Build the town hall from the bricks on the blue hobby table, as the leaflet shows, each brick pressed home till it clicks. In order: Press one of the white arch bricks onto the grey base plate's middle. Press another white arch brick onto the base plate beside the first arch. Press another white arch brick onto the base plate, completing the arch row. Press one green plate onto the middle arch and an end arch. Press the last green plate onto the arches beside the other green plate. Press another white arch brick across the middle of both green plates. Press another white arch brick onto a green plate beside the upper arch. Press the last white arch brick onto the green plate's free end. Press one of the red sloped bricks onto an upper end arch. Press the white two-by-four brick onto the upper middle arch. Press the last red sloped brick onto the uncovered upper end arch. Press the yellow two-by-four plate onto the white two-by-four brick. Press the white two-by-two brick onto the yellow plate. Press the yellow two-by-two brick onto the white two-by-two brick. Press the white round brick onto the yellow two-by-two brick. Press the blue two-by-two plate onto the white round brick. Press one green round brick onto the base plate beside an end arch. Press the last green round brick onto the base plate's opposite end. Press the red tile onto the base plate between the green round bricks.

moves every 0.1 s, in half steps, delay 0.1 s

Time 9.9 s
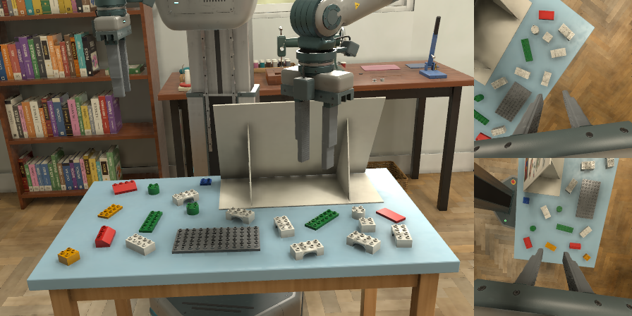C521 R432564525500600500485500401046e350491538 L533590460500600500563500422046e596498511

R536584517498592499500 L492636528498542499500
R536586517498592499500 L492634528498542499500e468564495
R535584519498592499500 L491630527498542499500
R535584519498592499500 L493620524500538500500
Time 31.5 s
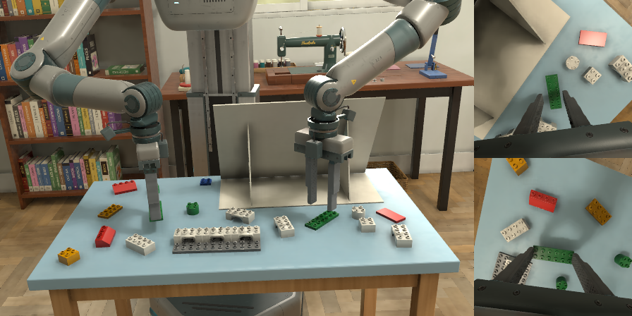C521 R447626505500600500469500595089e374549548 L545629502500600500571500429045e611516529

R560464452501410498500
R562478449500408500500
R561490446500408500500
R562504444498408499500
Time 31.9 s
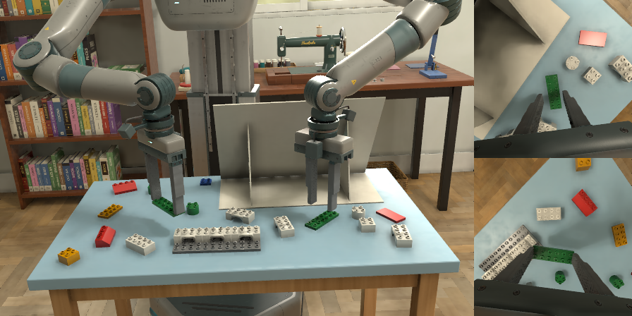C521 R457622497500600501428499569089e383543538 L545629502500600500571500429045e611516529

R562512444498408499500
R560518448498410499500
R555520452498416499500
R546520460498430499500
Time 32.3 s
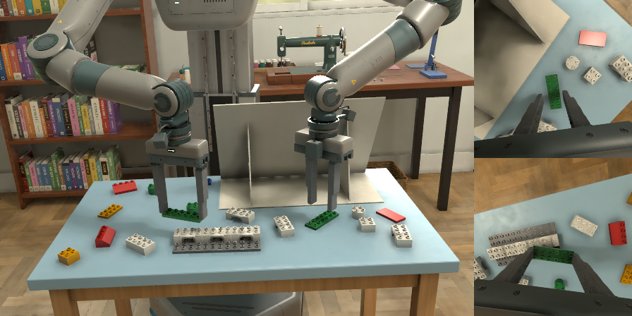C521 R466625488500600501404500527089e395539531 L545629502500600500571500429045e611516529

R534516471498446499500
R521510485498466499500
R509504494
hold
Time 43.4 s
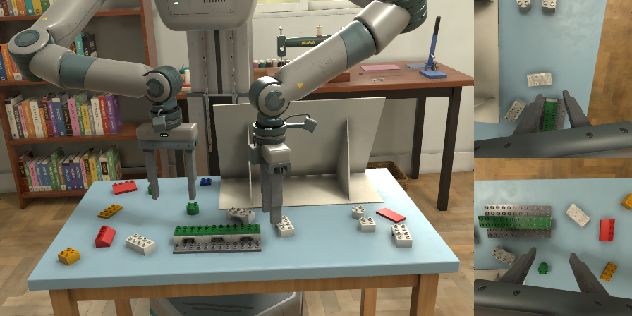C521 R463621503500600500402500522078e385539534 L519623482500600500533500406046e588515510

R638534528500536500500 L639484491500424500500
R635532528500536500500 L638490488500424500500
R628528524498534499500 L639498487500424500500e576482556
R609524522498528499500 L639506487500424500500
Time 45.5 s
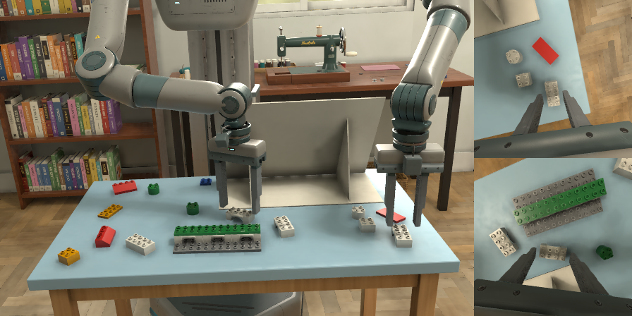C521 R496633509500600501413500550078e417551537 L584629476500600500599500489046e619510535

R499512502
hold
R497500501498500499460
R499500502498500499460
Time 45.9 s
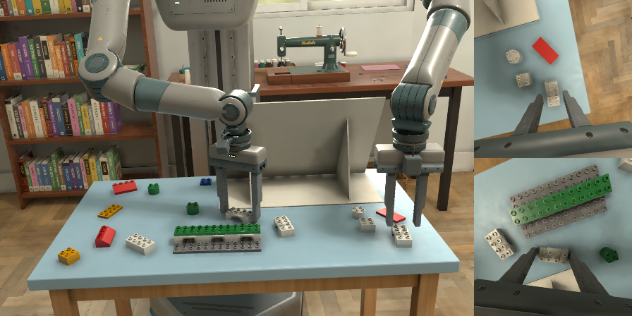C521 R496636509500600501413500550077e417552537 L584629476500600500599500489046e619510535

R499500502500500500460
R498500503500500500490
R498500503500500500490
R498498503500500500490
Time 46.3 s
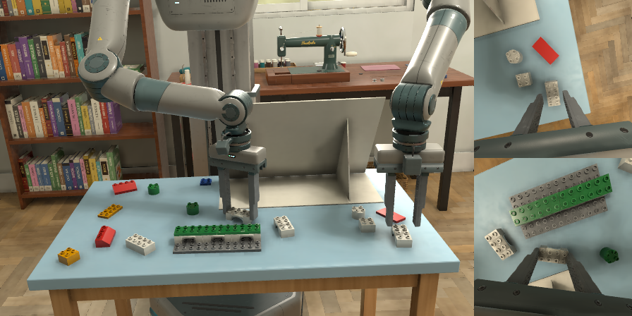C521 R496636509500600500413500550062e417552537 L584629476500600500599500489046e619510535

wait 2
R497496501
R495486497500498500500
R491472492500494500500
R478456479500482500500
R464446464500470500500
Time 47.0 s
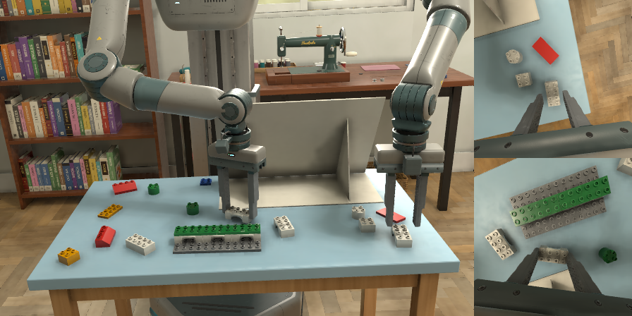C521 R495634508500600501412500548062e416550536 L584629476500600500599500489046e619510535

R453440443500458500500
R448442424500452500500
R452458410500450500500
R459478402500450500500
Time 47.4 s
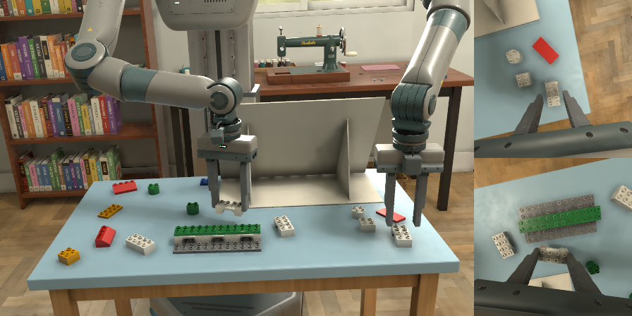C521 R488625499500600501404500528062e411542530 L583629476500600500599500489046e619510535

R470494414498458499500
R479504431498468499500
R487504457
R491502480498490499500
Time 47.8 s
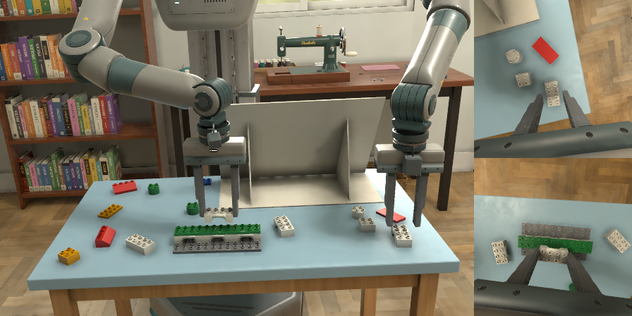C521 R484624485500600501400500506062e412537527 L584629476500600500599500489046e619510535

hold
hold
R497498501
hold
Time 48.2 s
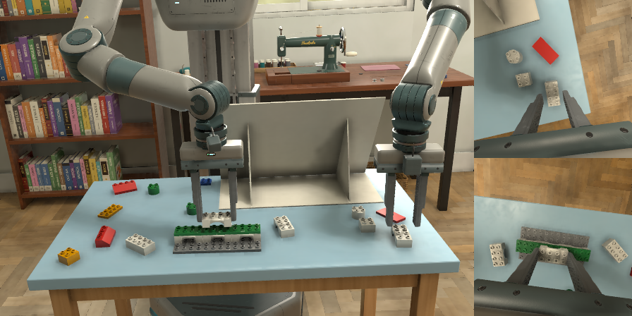C521 R483625484500600500400500503062e412537527 L584629476500600500599500489046e619510535

hold
R499502502
R498508503
R498512503
R498514503
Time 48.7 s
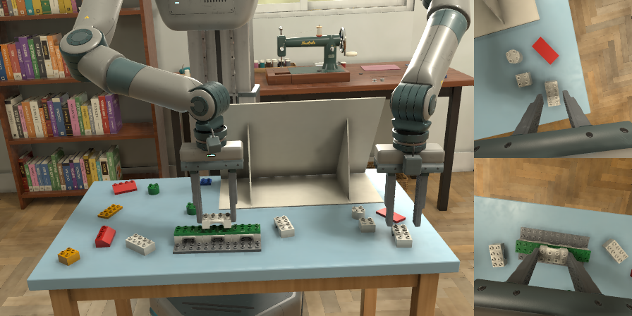C521 R483626483500600500400500503062e413538527 L584629476500600500599500489046e619510535

R499516502
R501518503
R501520503
R499522502
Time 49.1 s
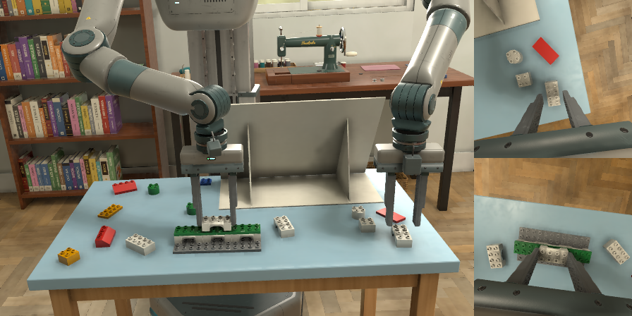C521 R483627483500600500400500503062e414538528 L583629476500600500599500489046e619510535

hold
R498520503
R498506503
R498500503
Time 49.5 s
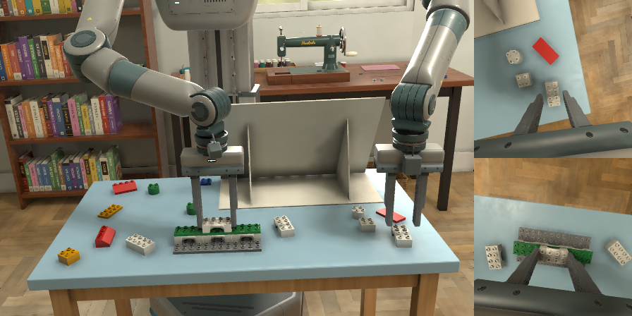C521 R483628483500600500400500503062e414539528 L583629476500600500599500489046e618510535

hold
hold
hold
R498500503500500500510 L498514503
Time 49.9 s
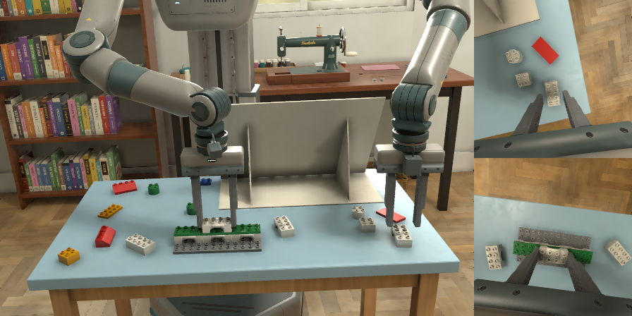C521 R483628483500600500400500503062e414539528 L584629476500600500599500489046e619510535

L499530502
R501498503 L497540501
R501494503 L499536502
R499478502 L499524502
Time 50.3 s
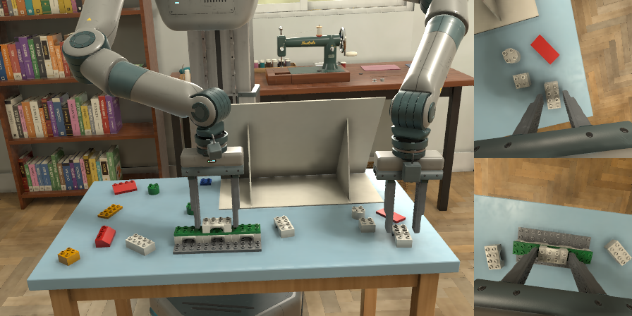C521 R483628483500600500400500503072e414539528 L583634476500600500599500489046e617513534

R495464504
R479458508
R457460513 L498498503500502500460
R426460518 L498498503500502500460
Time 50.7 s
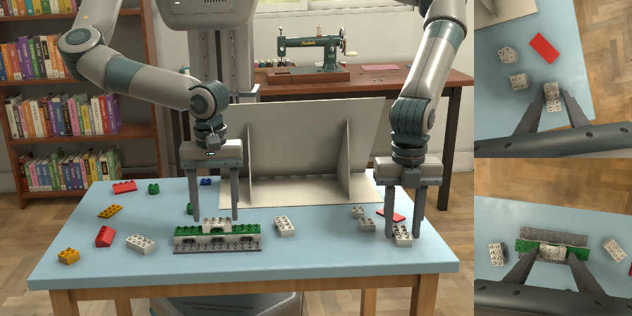C521 R481623484500600500400500503072e409536527 L584636476500600500599500489031e616514534

R401456524501500498473 L498498503500500500469
R383452527e379472510
R372452530
R368452528 L499496502
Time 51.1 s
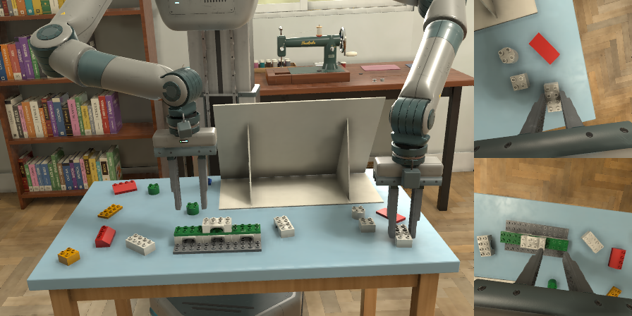C521 R464616488500600500400500503045e391533529 L583636476500600500599500489031e616514534

R367454526 L499494502
R365458525 L496482502500504500500
R363460524 L489468503500508500500
R363462529 L471454506500520500500
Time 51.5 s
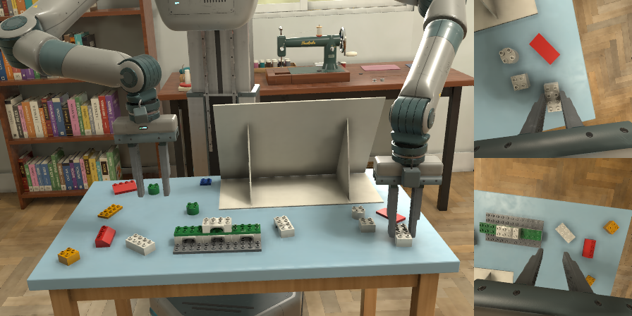C521 R444610491501600500400501503045e371528535 L583634476500600500599500487031e617513534

R364462532 L447446510500532500500
R369462537 L421442515500548500500e491478480
R380462539 L398440517500558500500e483478471
R403466537 L383444520500564500500
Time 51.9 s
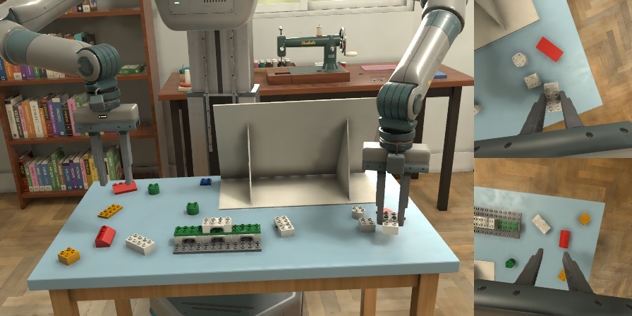C521 R423604496501600500400501503045e353522544 L573626478500600500594500466031e617510532

R427474531 L373450521500568500500
R455484520 L369462523500568500500
L365472521500570500500
R491496506 L363484517500570500500e431510437
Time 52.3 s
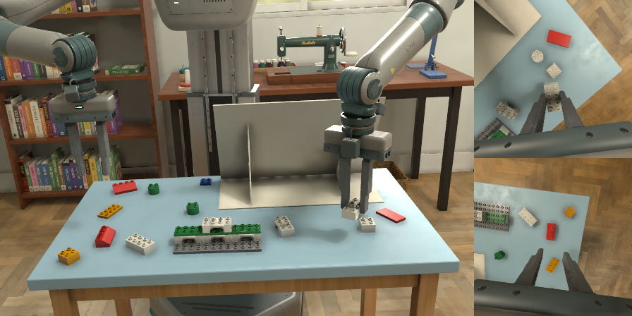C521 R414601500501600500400501503045e346519550 L553620481500600500575500434031e611509526

L361492513500570500500e420514432
L360498511500568500500e410514429
L359502508500568500500
L360502506500568500500
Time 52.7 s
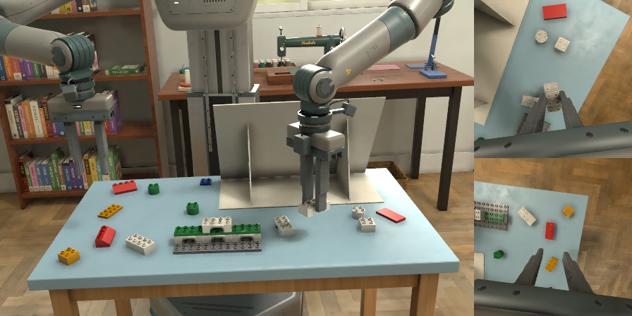C521 R414601500500600500400500503045e346519550 L531619482500600500546500411031e598511515

L360504506500568500500
L367504503500566500500
L374504503499562502500
L396502502499546502500e409510461
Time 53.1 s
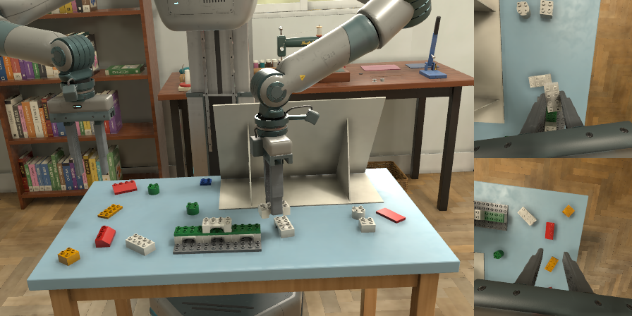C521 R414601500500600500400500503045e346519550 L510620483500600500511500401031e582514507

L422502501499530502500
L452500501
L476500502
hold
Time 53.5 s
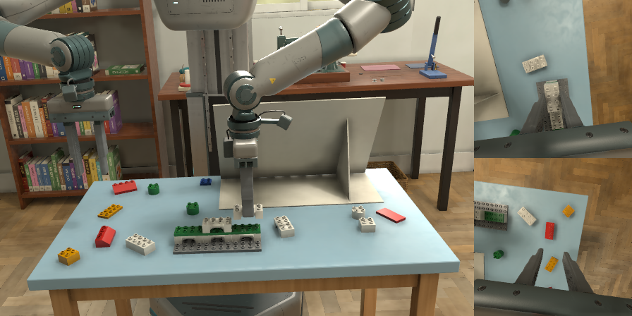C521 R413601500500600500400500503045e346519550 L500621483500600500498500400031e573515503

hold
hold
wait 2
L501506503
L501514503
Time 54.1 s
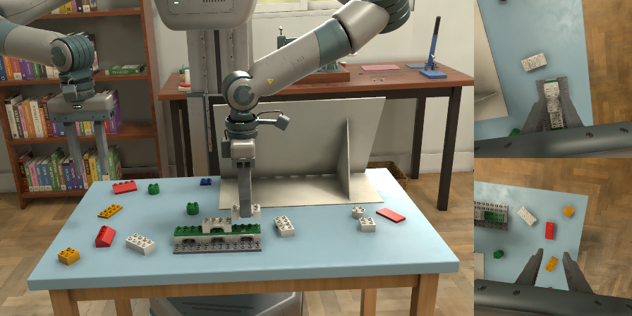C521 R414601500500600500400500503045e346519550 L499621483500600500498500400031e573515503

L501522503
L501522503
L501522503
L498518503
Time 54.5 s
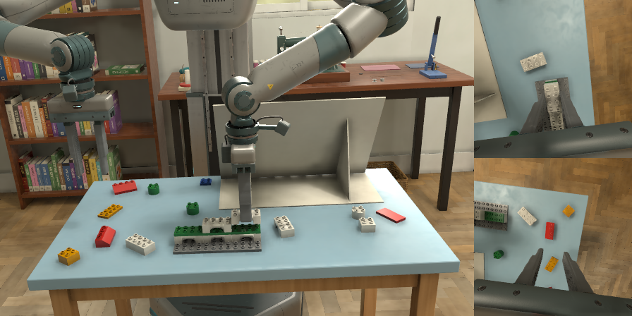C521 R414601500500600500400500503045e346519550 L499624483500600500498500400031e572517504

L498516503
L499514502500502500500
L501516503
L502516501
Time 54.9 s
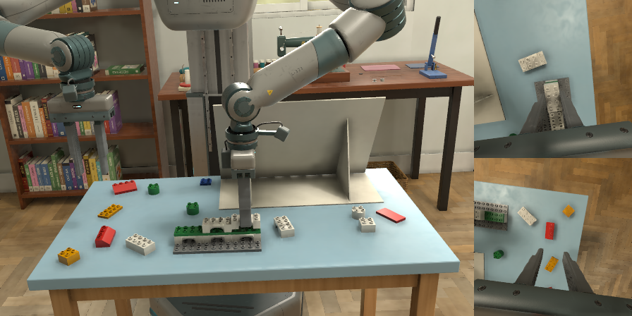C521 R414601500500600500400500503045e346519550 L499627483500600500497500400031e571519504

L501516503
L501518503
hold
hold
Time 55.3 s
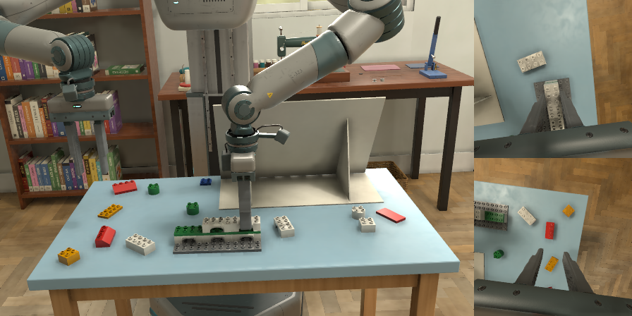C521 R414601500500600500400500503045e346519550 L499628483500600500497500400031e571520504

L501506503
L501500503
L501498503
hold
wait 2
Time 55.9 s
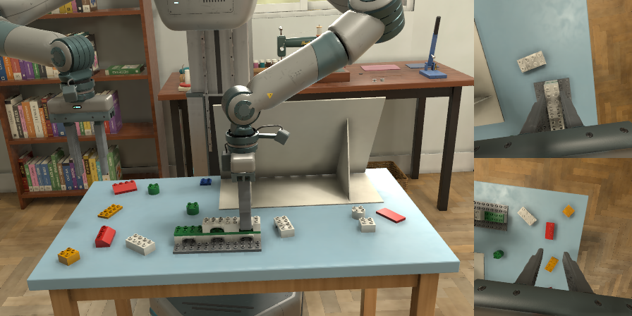C521 R414601500500600500400500503045e346519550 L499628483500600500497500400031e571520504

R498506527499514502484 L501498503500500500510
R495516553499530502500
R494530590500548500500e473526544
R494536613500562500500 L499494502
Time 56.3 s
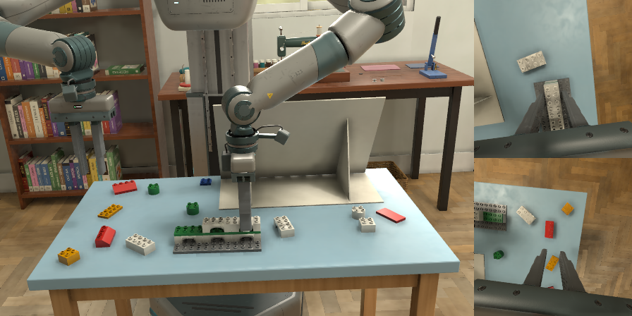C521 R413602504500600500401500512029e344521553 L499628483500600500497500400041e571520504

R495542631500570500500 L499480502
R496546638500574500500 L502464501500502500500
R499550640500576500500 L510458504500516500500
R503554638500576500500 L519460507500532500505e516464493
